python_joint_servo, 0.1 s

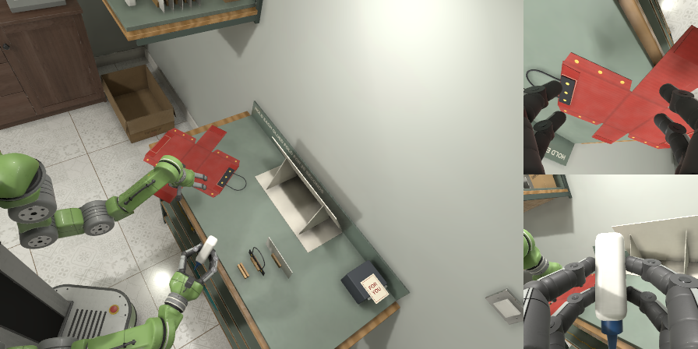R joints -12 -8 69 61 91 -75 69, 578 130 1108, 34 94 -3, 92 -34 -20, 25, tips 19 -20 146, 18 20 146, -18 21 146, -18 -20 147. L joints 29 -13 73 69 34 -133 12, 469 489 925, 20 40 -89, -98 5 -20, 99, tips 18 58 147, 18 -58 147, -18 -58 147, -18 58 147. Torso joints 618. Base. Camera 620 -268 2108, 9 58 -81, 99 5 15
right.servo_j([-0.218, -0.135, 1.197, 1.062, 1.593, -1.316, 1.212])
right.gripper.move(0.025)
right.move_thumb(0.019, -0.020, 0.146)
right.move_index(0.018, 0.020, 0.146)
right.move_middle(-0.018, 0.021, 0.146)
right.move_ring(-0.018, -0.020, 0.147)
left.servo_j([0.514, -0.231, 1.280, 1.199, 0.595, -2.327, 0.216])
left.gripper.move(0.099)
left.move_thumb(0.018, 0.058, 0.147)
left.move_index(0.018, -0.058, 0.147)
left.move_middle(-0.018, -0.058, 0.147)
left.move_ring(-0.018, 0.058, 0.147)
torso.move(0.618)
base.move(0.000, 0.000, 0.000)

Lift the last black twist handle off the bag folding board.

right.servo_j([-0.217, -0.135, 1.198, 1.062, 1.593, -1.316, 1.213])
right.gripper.move(0.010)
right.move_thumb(0.019, -0.009, 0.143)
right.move_index(0.019, 0.003, 0.140)
right.move_middle(-0.017, 0.004, 0.140)
right.move_ring(-0.017, -0.003, 0.141)
left.servo_j([0.417, -0.300, 1.203, 1.366, 0.472, -2.250, -0.095])
